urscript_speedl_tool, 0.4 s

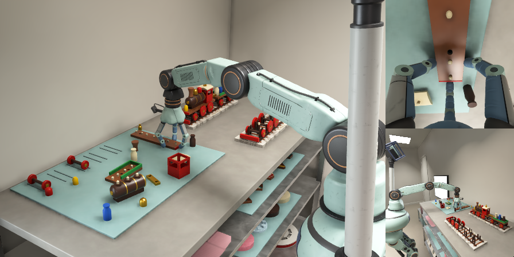R -70 659 1429, -1 100 1, 91 0 42, 59, tips 0 -37 147, 34 20 146, -32 19 146. Base. Camera 683, 0 39 92, 100 -1 0

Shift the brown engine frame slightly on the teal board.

speedl(in_tool([0.000, 0.000, 0.001, 0.00, 0.00, 0.00]), a=5)
rq_move(189)
set_thumb([0.000, 0.044, -0.021])
set_index([-0.053, -0.030, -0.031])
set_middle([0.052, -0.031, -0.033])
set_base([0.000, 0.000, 0.000])
